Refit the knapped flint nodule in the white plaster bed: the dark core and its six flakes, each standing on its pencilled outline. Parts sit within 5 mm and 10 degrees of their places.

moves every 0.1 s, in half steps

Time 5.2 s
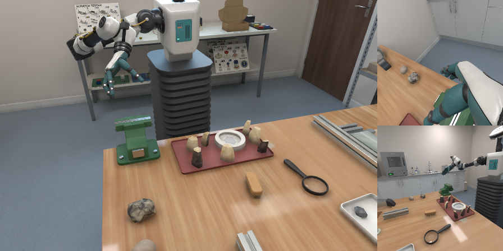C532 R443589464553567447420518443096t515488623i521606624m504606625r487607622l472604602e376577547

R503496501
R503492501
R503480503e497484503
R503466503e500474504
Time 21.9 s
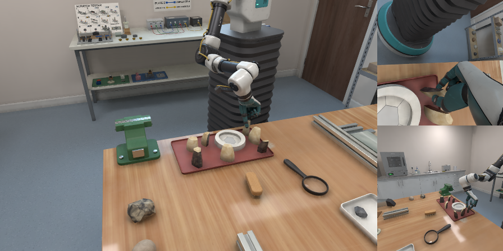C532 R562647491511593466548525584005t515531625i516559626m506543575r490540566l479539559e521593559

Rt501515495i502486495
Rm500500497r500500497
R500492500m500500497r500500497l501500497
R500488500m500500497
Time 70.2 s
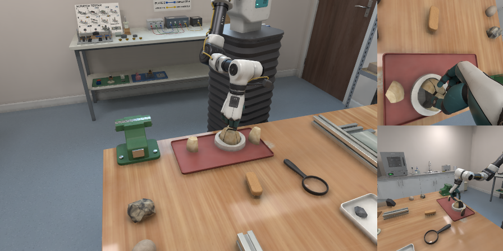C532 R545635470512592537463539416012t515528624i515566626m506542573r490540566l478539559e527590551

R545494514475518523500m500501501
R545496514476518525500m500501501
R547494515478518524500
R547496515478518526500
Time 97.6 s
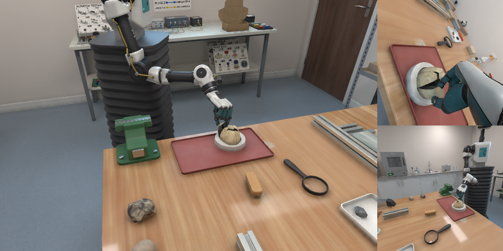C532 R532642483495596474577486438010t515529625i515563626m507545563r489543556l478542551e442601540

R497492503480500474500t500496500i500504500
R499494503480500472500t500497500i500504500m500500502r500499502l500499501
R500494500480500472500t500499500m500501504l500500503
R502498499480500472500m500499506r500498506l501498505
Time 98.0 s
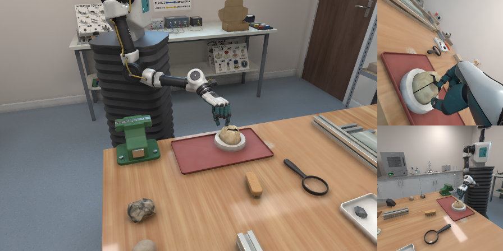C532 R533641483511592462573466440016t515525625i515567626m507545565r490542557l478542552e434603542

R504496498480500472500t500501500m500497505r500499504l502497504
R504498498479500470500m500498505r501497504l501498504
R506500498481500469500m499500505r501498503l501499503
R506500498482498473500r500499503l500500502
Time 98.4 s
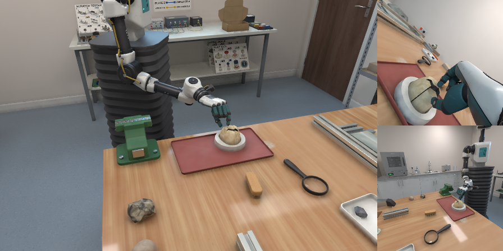C532 R534640481530580448563442448014t515526625i515567626m506543572r491539563l479539558e429604540

R503488501488498481500l500500502
R500480504m500500501r500500502
R499480503r500501502
R499488503
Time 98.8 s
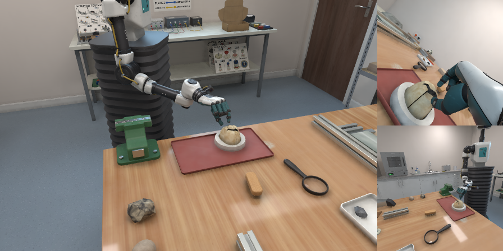C532 R535638481535576445560437450014t515526625i515568626m506543574r490540566l479539560e427604538

hold
hold
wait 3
R503496501
hold
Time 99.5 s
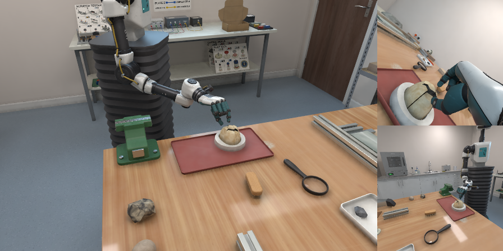C532 R535637481535576445560437450014t515526625i515568626m506543574r490540566l479539560e427604538

hold
hold
R500478500t500495500i500505500
R498454501t500486500i500514500
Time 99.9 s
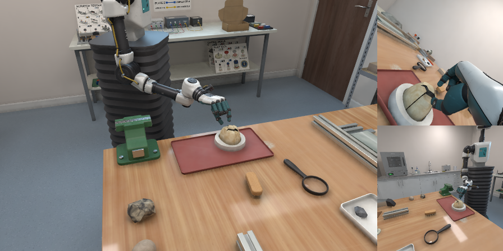C532 R535635481535576445560437450018t515524625i515570626m506543574r490540566l479539560e427604538

R499430503
R500422504t500491500
R502422504
R501428502
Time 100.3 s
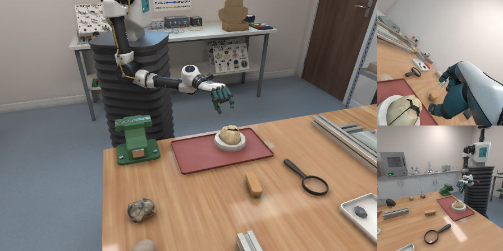C532 R535620481535576446560437450035t515512625i515581626m506543574r490540566l479539560e427604541

R501438502
R499450503
R499470503
R501486502
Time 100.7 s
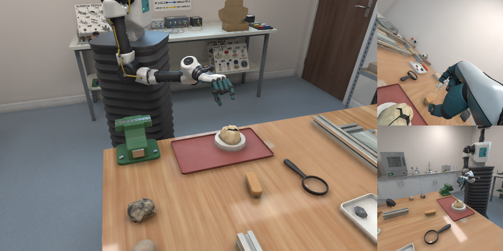C532 R535613481535576445560437450036t515512625i515581626m506543574r490540566l479539560e428604543

hold
hold
hold
hold
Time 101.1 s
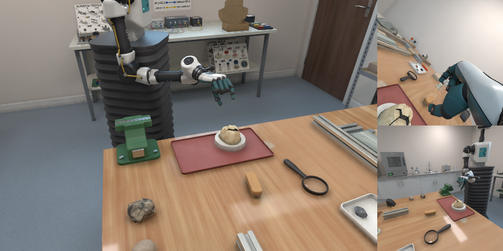C532 R535612481535576445560437450036t515512625i515581626m506543574r490540566l479539560e428604543

hold
hold
hold
hold
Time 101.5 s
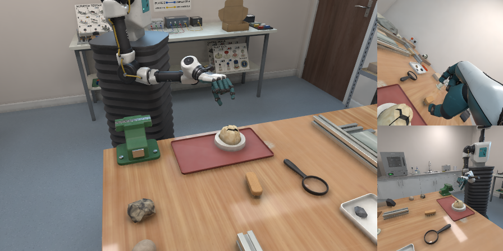C532 R535612481535576445560437450036t515512625i515581626m506543574r490540566l479539560e428604543

done
